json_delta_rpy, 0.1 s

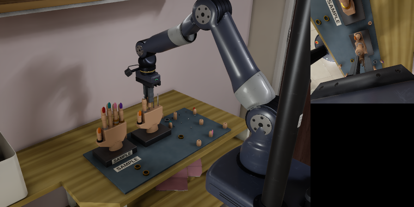R 579 58 204, 1 -1 -100, 100 1 1, 15. Base. Camera -308 746 745, 69 -56 -45, -64 -77 -3

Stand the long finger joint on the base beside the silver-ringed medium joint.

{"arm": {"position": {"x": 0.3, "y": -0.3, "z": -3.7}, "grip": 0.00}}
